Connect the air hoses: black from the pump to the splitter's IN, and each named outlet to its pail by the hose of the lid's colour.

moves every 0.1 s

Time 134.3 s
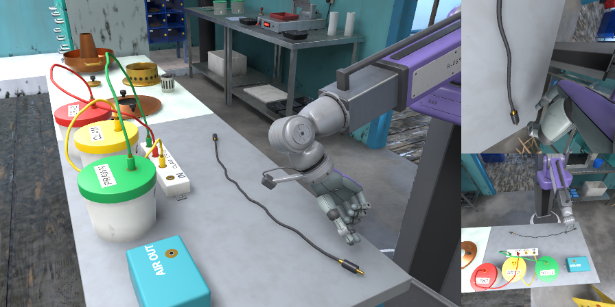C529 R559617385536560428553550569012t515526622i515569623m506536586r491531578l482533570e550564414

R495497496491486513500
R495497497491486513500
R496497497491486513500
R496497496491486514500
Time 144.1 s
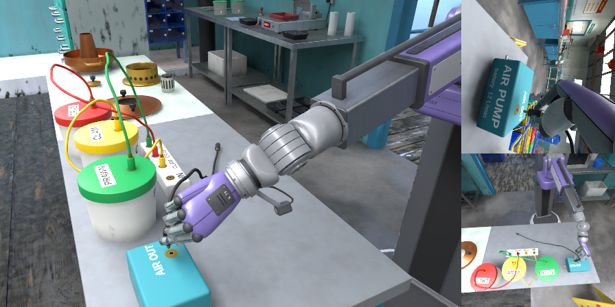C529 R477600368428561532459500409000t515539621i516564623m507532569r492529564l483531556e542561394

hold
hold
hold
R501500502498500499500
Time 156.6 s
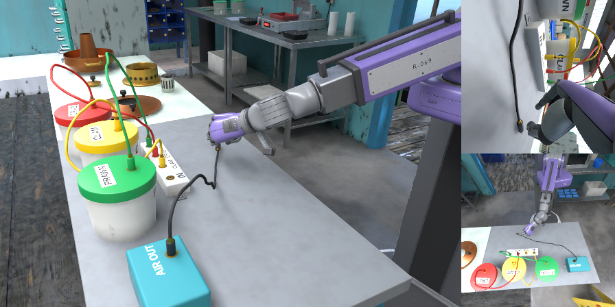C529 R494615486489564576401501485012t515526622i515569623m507536587r492532578l481532571e550572458

R492513543502514501500
R494510528501510501500
R497506514
hold
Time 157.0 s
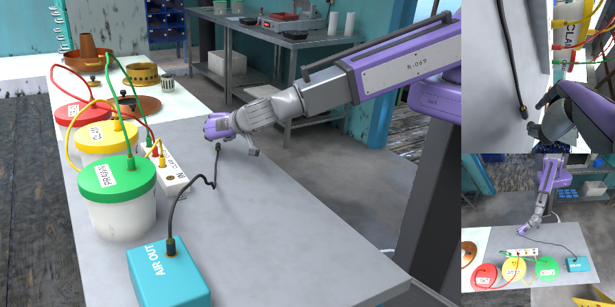C529 R492620498500563578400501500012t515526622i515569623m507536587r492532578l481532571e543576464

hold
hold
hold
R499503500
R498508501
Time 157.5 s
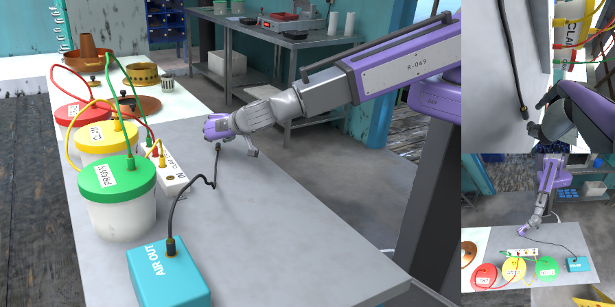C529 R492621499500562578400500500012t515526622i515569623m507536587r492532578l481532571e543577464

R497512501
R498513501t500502500i501496500
R499512500499501500500t500505500i501493499
R500509500
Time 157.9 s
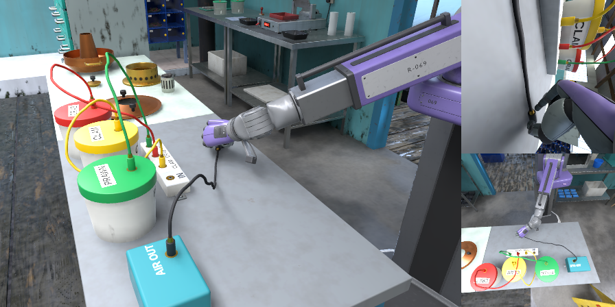C529 R491626499501563578400500501007t515529622i516564622m507536587r492532578l481532571e542581464

Rt500505500
R501501500t500504500i500501500
Rt501505500
Rt501505500
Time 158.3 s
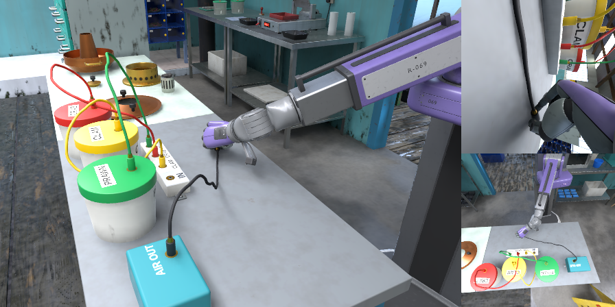C529 R491626499501563578400500501002t514533622i516564622m507536587r492532578l481532571e542582464

Rt501505500i499502501
Rt501505500
Rt501506500i499505501
Rt501506499
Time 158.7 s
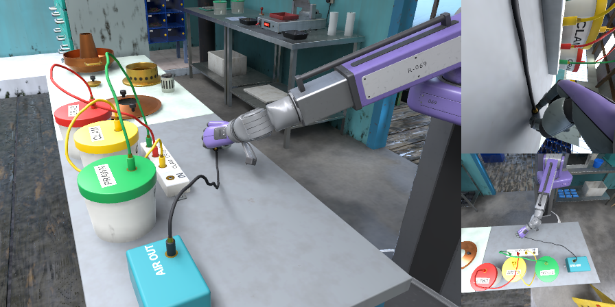C529 R491626499501563578400500501000t514537623i515568623m507537587r492532578l481532571e542582464

Rt501506499
Rt501506499
hold
Rt502506497i501491499m500499499l501500500
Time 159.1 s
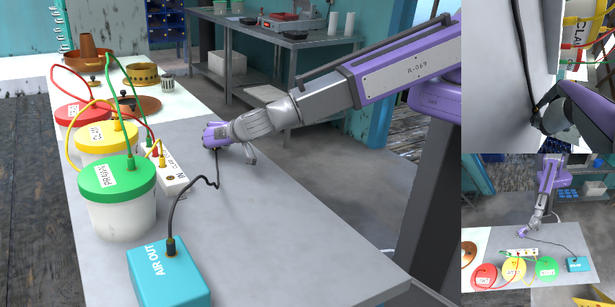C529 R491626499501563578400500501000t514539623i515570623m507537587r492532578l481532571e542582464

Rt503514493i503482496m500498496r500499496l501499496
Rt503516492i503482496l502499496
Rm500498496r500499496
R500499500500500501500i502486497m500498496r500499496l502500496
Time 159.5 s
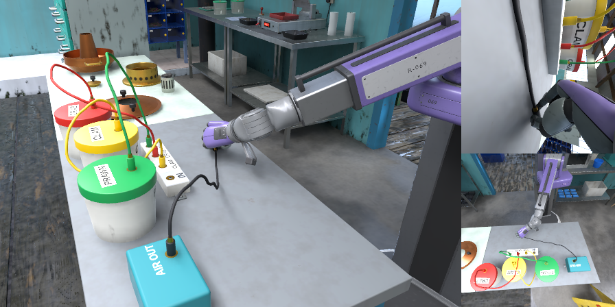C529 R491626499501563578400500501000t514540621i516565623m506536584r492531574l483531567e542582464

R500496499498501502500m500498496r500499496l502499496
R499492497495503504500m500498496r500499496l501499496
R499487493491506507500t502515494i502484496m500498496r500499496l501499496
R498485489488509509500
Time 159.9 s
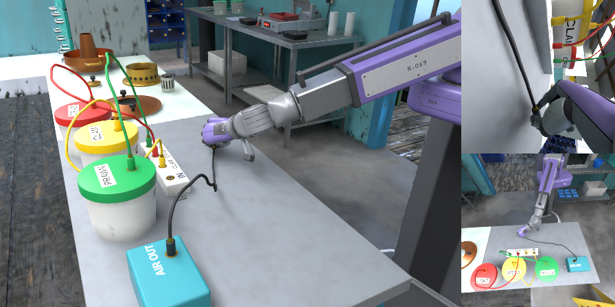C529 R491623497500569572400494506000t515540621i516566623m506535581r492529570l484530561e542579464

R498484485486510511500t502514494m500499496r500499496l501500497
R497485484485510511500t502515494m500499496r500499496l500500498
R498485483485509511500
R497486483486510511500i502485497m500499496r499500496l500501499
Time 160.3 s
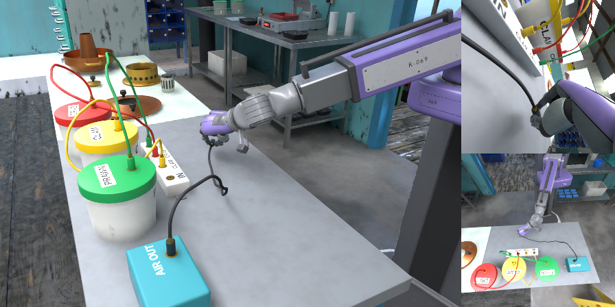C529 R490618490498582558404482521000t515540621i516566623m506534578r492528566l483530558e542573461

R497487483486510511500
R497488483486510511500m501499496l500501499
R497488483485509511500m501499496r500501497
R497488483485509511500
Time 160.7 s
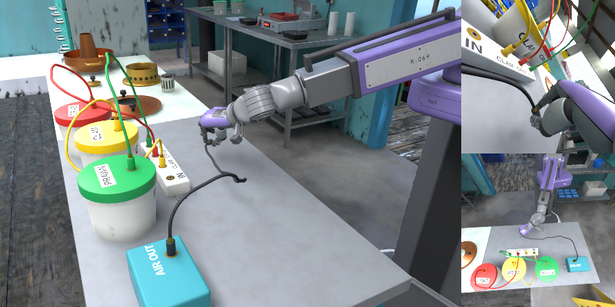C529 R488614483493590544410475536000t514540622i516565623m507533574r492529564l483531557e542568458

R497489483486510511500t503516493m500499496r500500498
R497489482486510511500
R497490482486510511500
R497490482485509511500
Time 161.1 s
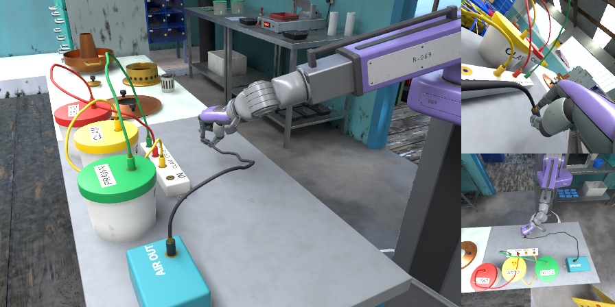C529 R486610475482595526422471555000t514540622i516565623m507532570r492529564l482531556e543564455

R496491482485509510500
R496491482485510511500
R496491482485510511500
R496492482486510511500
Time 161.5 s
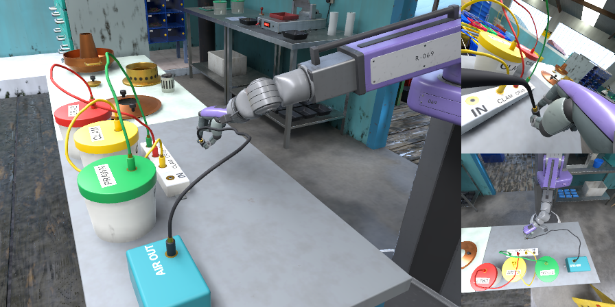C529 R484607467471595510434472570000t514540622i516565623m507532570r492529564l482531556e544562451

R496492482486509511500
R495493482486509511500
R495494481485509511500
R494496481485510510500
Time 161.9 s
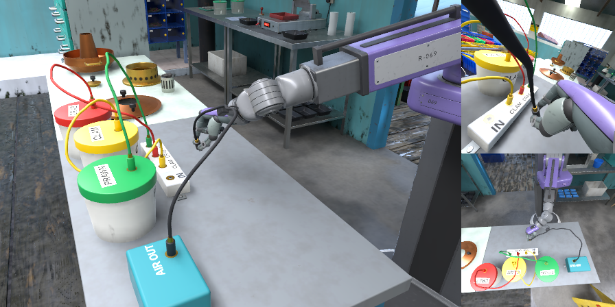C529 R482605459457590496447478582000t515540622i516565623m507532570r492529564l482531556e544561447

R494496482485510510500
R493497482486510511500
R492499481486510511500
R491502483486509511500
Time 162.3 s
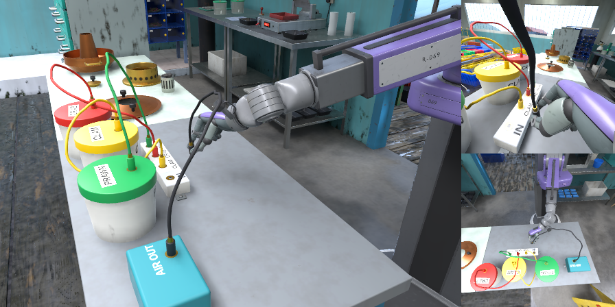C529 R478604452444582487462488592000t515540622i516565623m507532570r492529564l482531556e543562442

R489505485486509510500
R489506488487508510500
R491506492490506507500
R495505497494504504500
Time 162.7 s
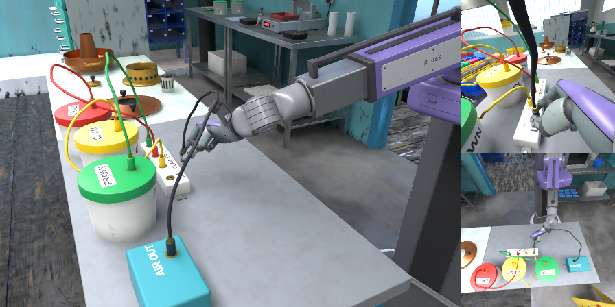C529 R474606447433572481471499596000t515540622i516565623m507532570r492529564l482531556e541566439

R498502500497502502500
hold
R501499501
hold
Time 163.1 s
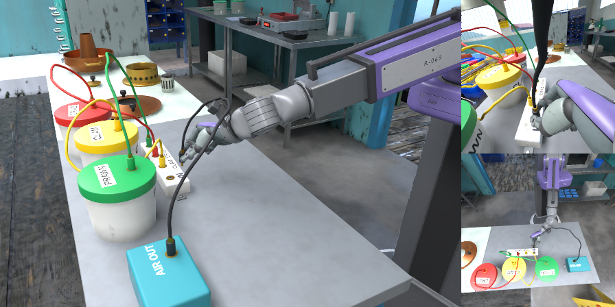C529 R473606447432571480473500596000t515540622i516565623m507532570r492529564l482531556e541567439

hold
hold
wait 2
R495501498499500498500t504515494i501486497
R489503496497500497500
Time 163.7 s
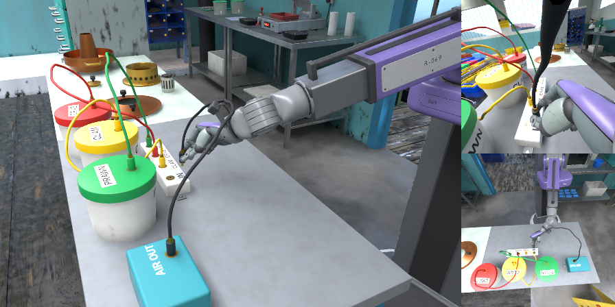C529 R473607447433571480473501596000t515540622i516565623m507532570r492529564l482531556e540567438

R482507493495500495500
R480509493494500494500
R484510494496500495500
R492510497t502517492i502484496
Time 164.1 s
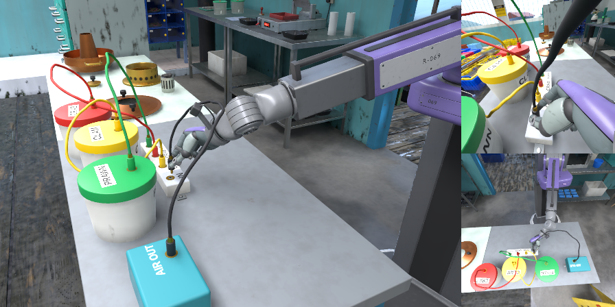C529 R466610444437574476473509596000t516539622i515565623m507532570r492529564l482531556e531567438

R498509499499500499500t501516494i502486497
R500507500
R500506500t501515494
R500505500
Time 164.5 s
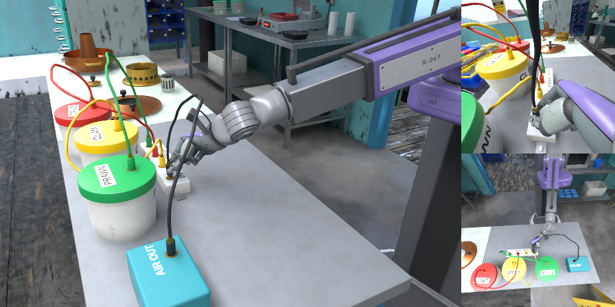C529 R465613444438574475473510596000t516540622i515565623m507532570r492529564l482531556e530569437

R500506499t502517492i502484496
R500507499t502520491i503480495
R500507499t502522489i504476493
R500506499t502524487i505472491
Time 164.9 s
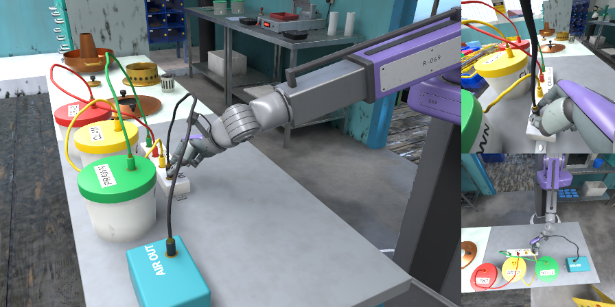C529 R465615444438574475473509596000t517541622i515565623m507532570r492529564l482531556e530571437

Rt502527485i505469489
Rt502530483i506466487
hold
Rt502529484
